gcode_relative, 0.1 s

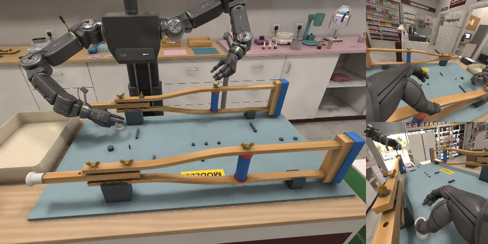R 446 -65 81, -61 47 -65, 62 78 -2, 48, tips 12 8 105, 20 69 106, 6 69 106, -8 34 55, -18 33 50. L 389 363 242, 0 -76 -65, -100 -1 2, 61, tips 13 -2 104, 20 -76 106, 5 -76 105, -9 -34 55, -18 -32 50. Base. Camera 1206 176 551, -83 5 -55, 7 100 -1

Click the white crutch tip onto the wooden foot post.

T1 G91 G1 X-3.4 Y-1.1 Z1.0 A1.2 B1.2 C2.6 S35.4
T1 M100 (thumb) 0.0 1.6 0.0
T1 M100 (index) 0.0 -1.3 0.4
T2 G91 G1 X0.4 Y0.1 Z-0.2 A0.0 B0.0 C0.0 S61.1
